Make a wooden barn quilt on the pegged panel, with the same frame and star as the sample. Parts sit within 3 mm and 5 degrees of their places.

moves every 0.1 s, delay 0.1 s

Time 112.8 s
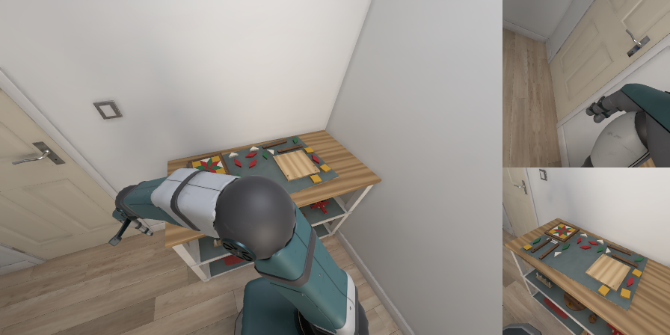C545 R400635317500600499409500540096t515488623i521606624m504606625e501543277

hold
R500502500
R500509500e500509500
R500518500e500518500
R500525500e500524500
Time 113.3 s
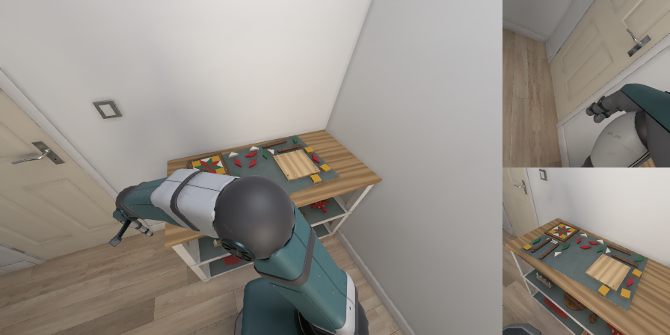C545 R400635317500600499409500540096t515488623i521606624m504606625e501542278

R500527500e499524501
R501525500e499523500
R501522500e500522500
R500521500e500522500
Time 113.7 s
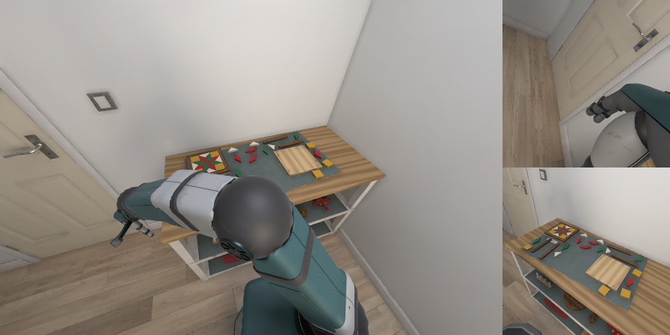C545 R400636317500600499409500540096t515488623i521606624m504606625e500542278

R500518500e501521500
R500511500e502516499
hold
hold
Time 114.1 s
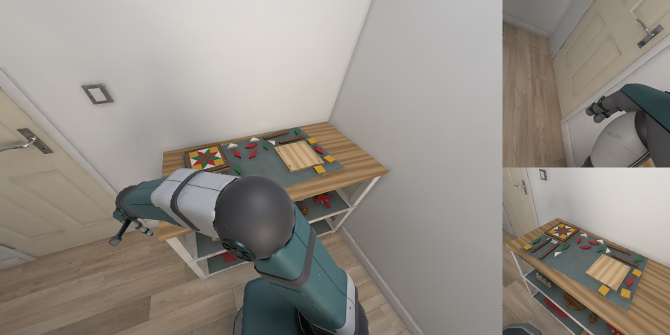C545 R400634317500600499409500540096t515488623i521606624m504606625e501543277

hold
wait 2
Rm500498500
Ri498500500m500481499
Ri496500500m500456485
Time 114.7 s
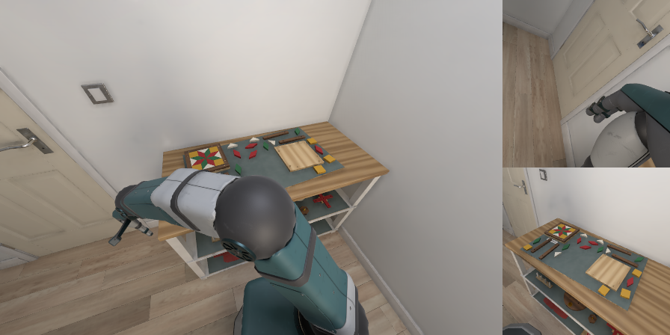C545 R400635317500600499409500540096t515488623i521606624m504606625e501543277

Ri495500500m501444462
Rm502457456
Ri498500500m502480467
Rm501495486
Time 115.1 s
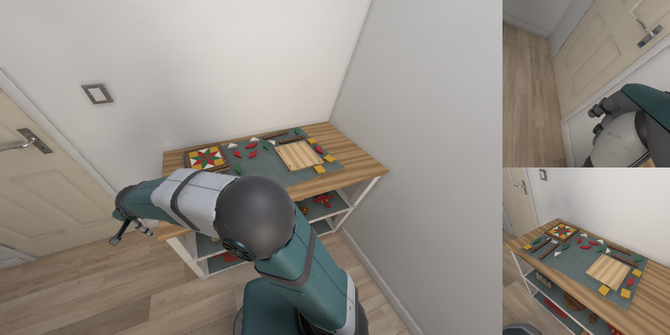C545 R400635317500600499409500540072t515488623i516604624m505546586e501543277

Rm501498493
Rt500501500i499499500m500500495
R503497513499503500500t500511501i499489501
R508492534499508501500t500514501
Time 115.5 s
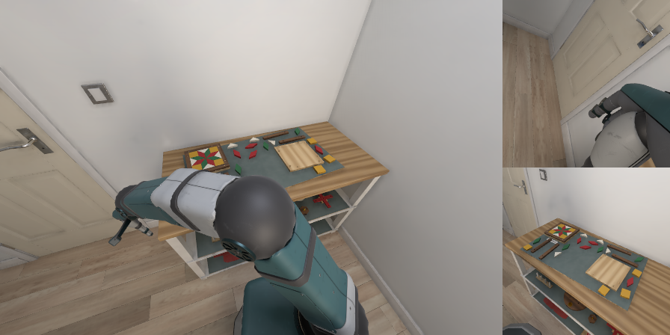C545 R400635317500600499409500541070t515489623i515604624m506543575e501543278

R513492553498513501500t500515501i500485501
R518496563497516502500t500513500i500487500
R522499568497517502500t500513500i500487500
R527500570498517502500t500512500i500489500
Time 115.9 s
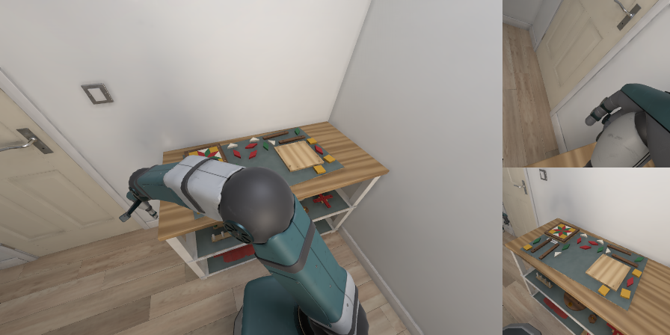C545 R405632335498600497416500555046t515504624i515588625m506543574e502544284

R530500568498517502500t500513500i501490500m500500499
R533500567498517503500t500503500i500496500m500500501
R536500565498517503500i500497500m500500501
R540500564499516503500t500498500i500501500
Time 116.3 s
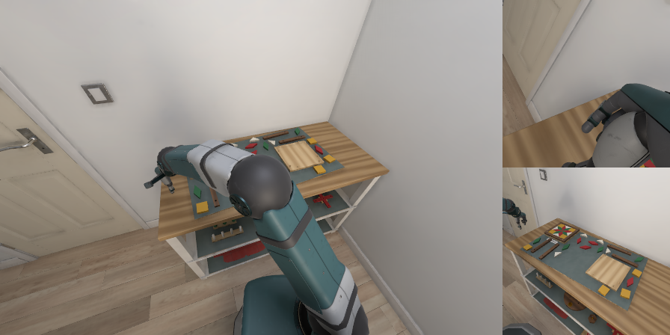C545 R417632366493600494435500576027t515517624i515576625m506543574e505549296

R542500561499516502500i500501500
R545500560499516503500
R547500558499516503500m500500499
R549500555499516503500
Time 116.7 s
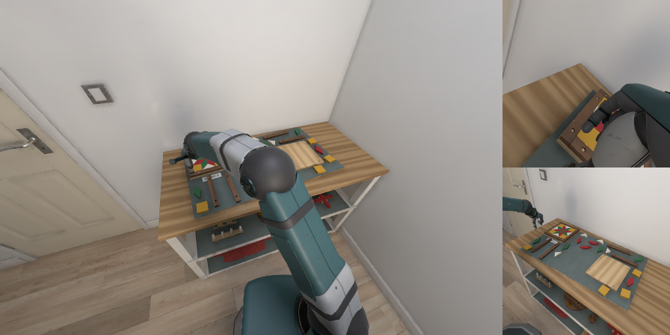C545 R431632388488599493451500587029t515516624i515577625m506543575e508551303

R552500553499516503500
R554500551499515503500
R556500548500515503500
R558500546500515503500
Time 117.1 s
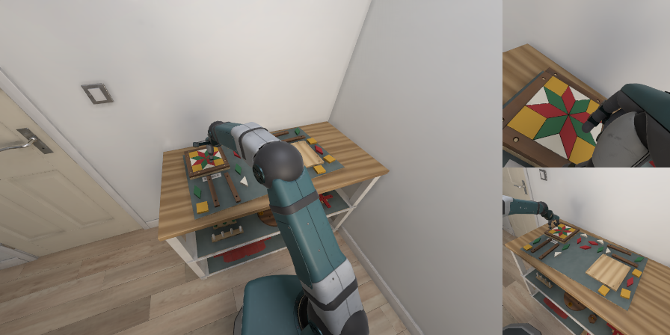C545 R451632410483598494472500596029t515516624i515577625m506543574e514555312

R560500543500515503500
R561500541500515503500
R562500538500515503500
R565500536500515504500
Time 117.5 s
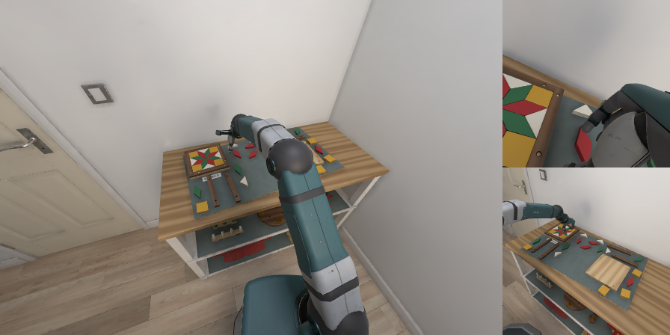C545 R474632428477597498493500600029t515516624i515577625m506543574e522559320

R566500533501515503500
R567500530501515503500
R568500527501515503500
R569501525501515503500
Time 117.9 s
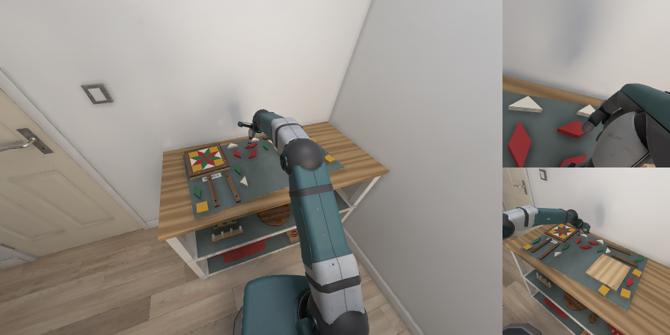C545 R500632442473596504515501599029t515516624i515577625m506543574e531564326

R570500522502514503500
R570500519502514503500
R571500516502514503500
R572501514502514503500
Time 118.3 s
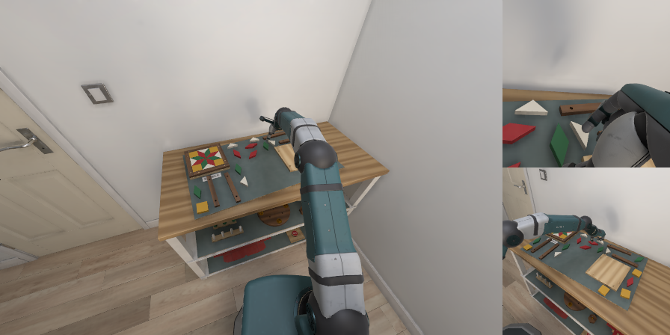C545 R528632452470595511535500594029t515516624i515577625m506543574e541568330

R573500511502514503500
R573500509502514503500
R573500506502514503500
R572501503502514503500
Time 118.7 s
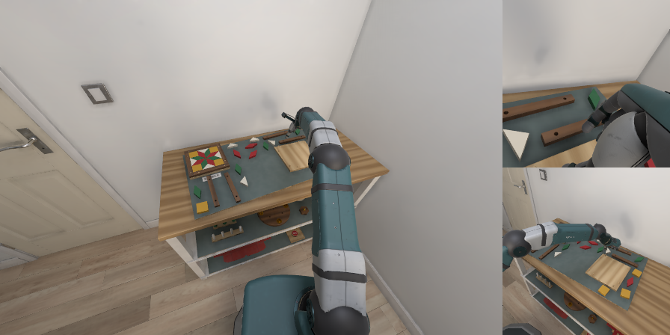C545 R557632457468593520553500585029t515516624i515577625m506543574e552573333

R573500500503514503500
R573500497503514503500
R569500495503513502500
R563500494503512502500
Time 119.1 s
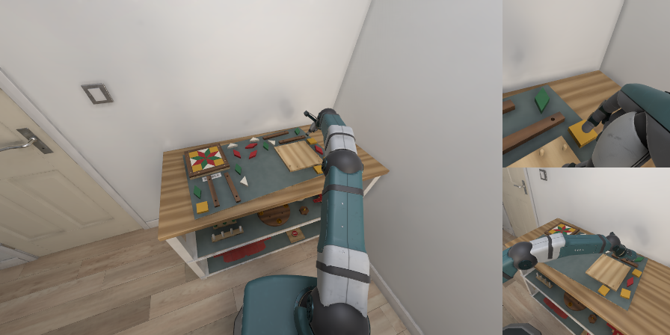C545 R590632458469590530571501571029t515516624i515577625m506543574e567580334

R545501494502508501500
R522500497501504500500
R506500499
hold
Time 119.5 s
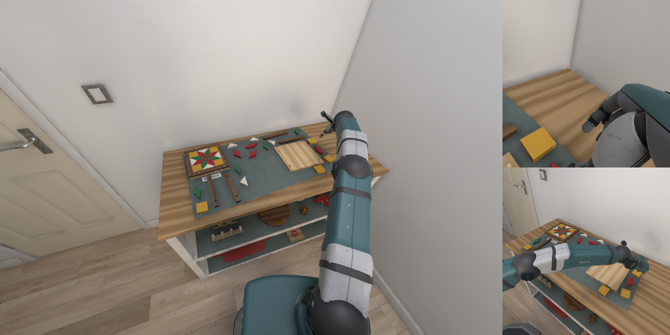C545 R605632457471589535577500564029t515516624i515577625m506543574e571583334

hold
hold
R499503500
R499521498
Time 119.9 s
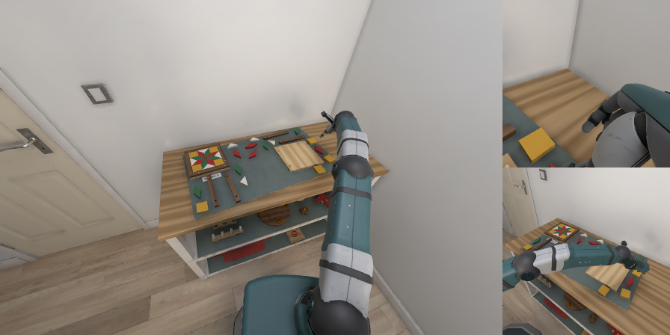C545 R605632456471589535577500564029t515516624i515577625m506543574e571583334

R499541496499499499500
R500555496
R500555498
R500537499
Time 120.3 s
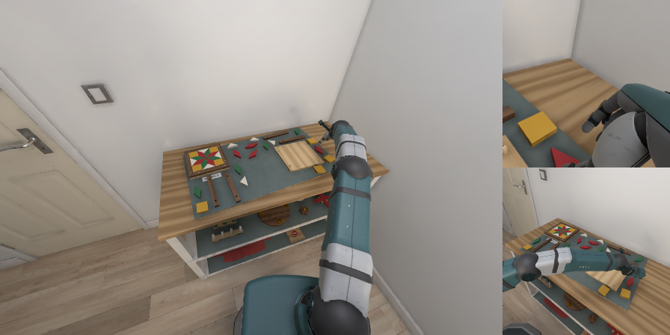C545 R605647455471589534577500564029t515516624i515577625m506543574e571585334

hold
hold
hold
hold
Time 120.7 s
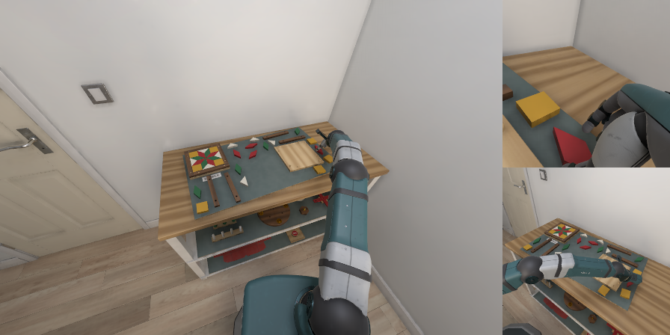C545 R605656455471589534577500564029t515516624i515577625m506543574e572588335

R500506500t500505500i500495500
R500512500
R500511500t500505500i500495500
Rt500504500i500495500
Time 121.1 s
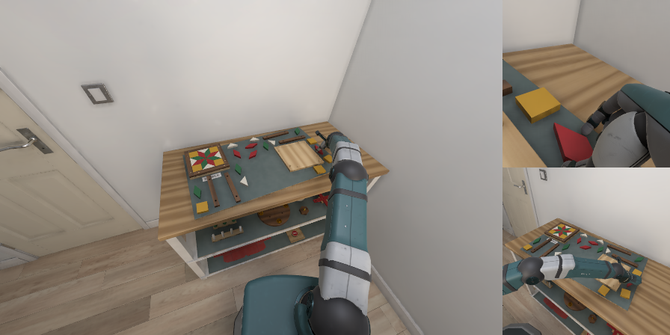C545 R605659455471589534577500564023t515520624i515573625m506543574e572590336

R500500500t500504500i500495500
Rt500504500i500495500
Rt499500500i500499500
R500500500499499500500t500504499i500496499m500500499
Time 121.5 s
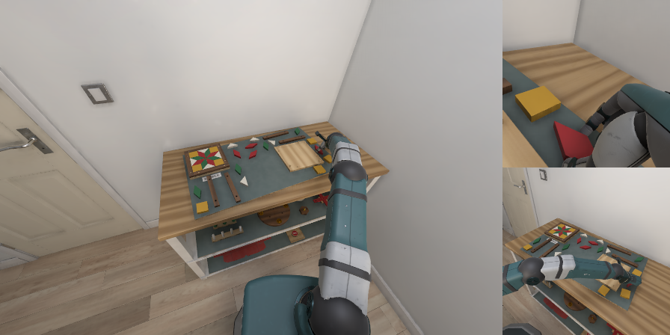C545 R605659455471589534577500564019t515522625i515569626m506543574e572590336

R500500499496496497500m500500497
R499500499494491494500t500505499i500495499
R499500499492488492500m500500497
R498500498491487491500m500500497
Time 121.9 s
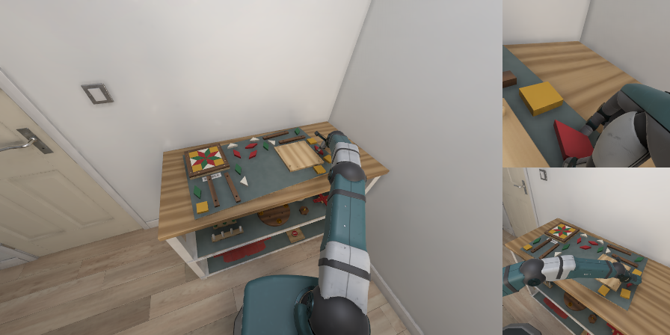C545 R605659455475594524569500572018t515523624i515569625m506543571e572593337

R498500498492486491500
R498500498492485490500
R498500498493485490500
R498500497494485490500
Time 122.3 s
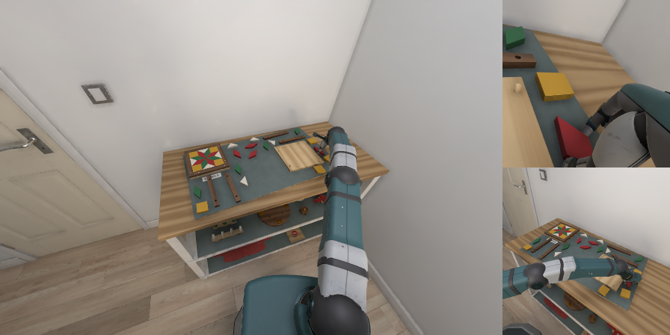C545 R605659453484598511555500583018t515523624i515569625m506543569e572598338

R498500497495486491500
R498498497496488492500
R499487499497492495500
R500475499499497498500
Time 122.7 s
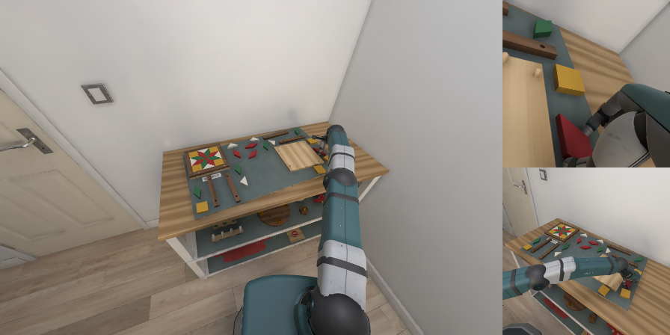C545 R604658452495600502538500593018t515523624i515569625m506543569e571601338

R500476500
R499483499
R491490495500501501500
R482488491501501502500
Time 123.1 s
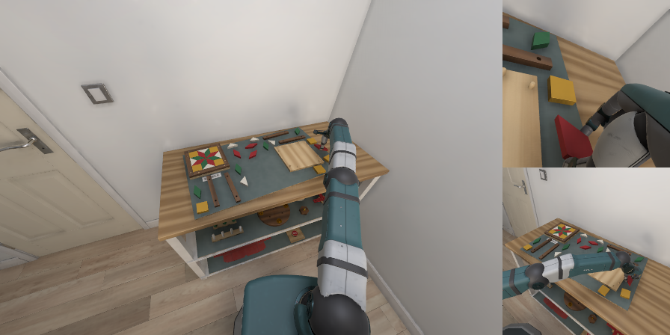C545 R604651451495600502538500593018t515523624i515569625m506543569e571600338

R476486487502502503500
R467491481502503504500
R456497472502503506500
R453505468502503506500
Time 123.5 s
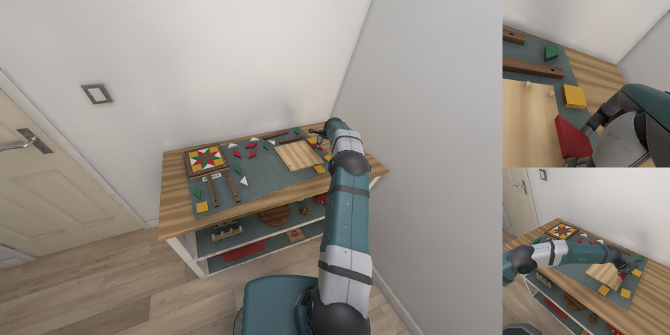C545 R592647445490599505541499591018t515523624i515569625m506543569e566578333

R458514470502503506500
R473515480
R487508491
hold
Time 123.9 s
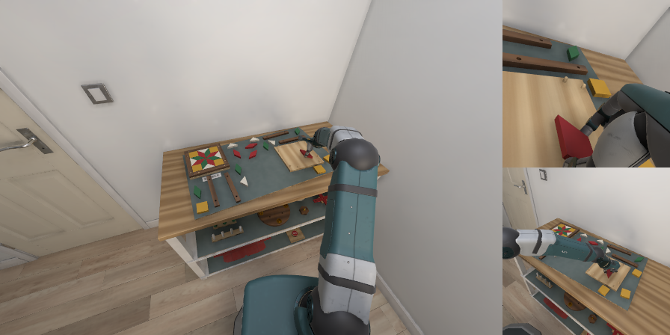C545 R578650435484598508543499590018t515523624i515569625m506543569e560562325

hold
hold
hold
R500502501
R500505501500499499500
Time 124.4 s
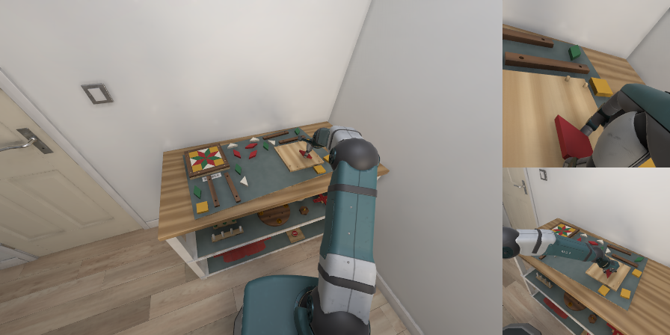C545 R578651435484598508543500590018t515523624i515569625m506543569e560563325

R499509501
R499512500
R500511500
R500507500
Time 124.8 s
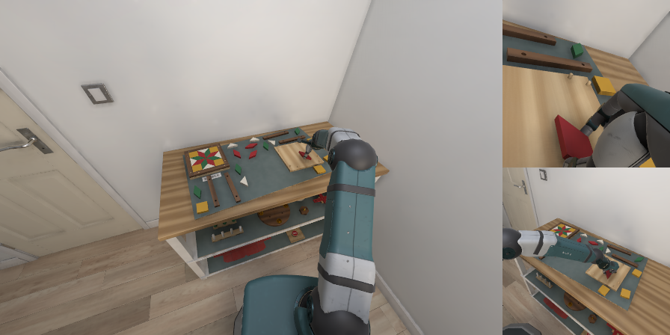C545 R577654435485599508542500591018t515523624i515569625m506543569e560564326

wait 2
R500500500
hold
Rt500503500i500497500
Rt500501500i500499500
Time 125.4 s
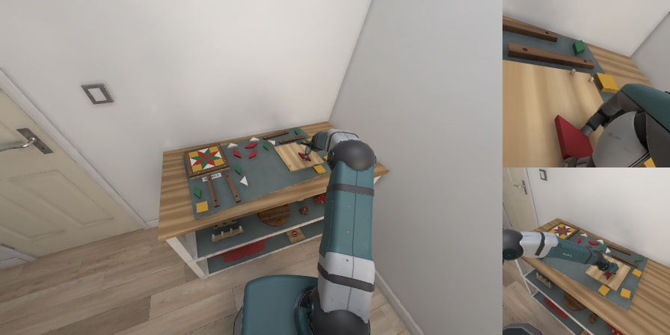C545 R577656435485599508542500591018t515523624i515569625m506543569e560565327

Rt500499500i500501500
Rt500497500i500503500
Rt500495500i500505500
Rt500493500i500508500m500500502
